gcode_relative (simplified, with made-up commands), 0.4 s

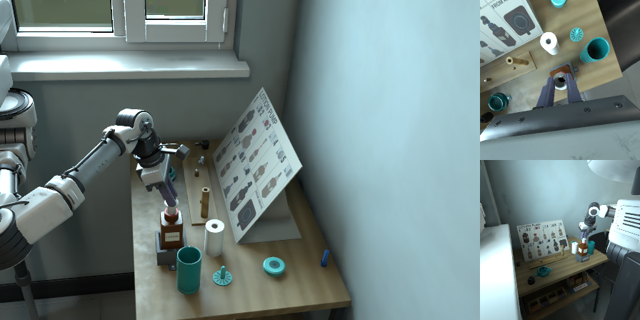R 624 -90 200, 37 -3 -93, -10 -100 -1, 22. Base. Camera 630 -1057 1034, 13 80 -59, 99 -10 8

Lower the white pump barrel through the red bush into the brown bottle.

G91 G1 X0.0 Y0.3 Z-25.9 A0.0 B0.0 C0.0 S17.7
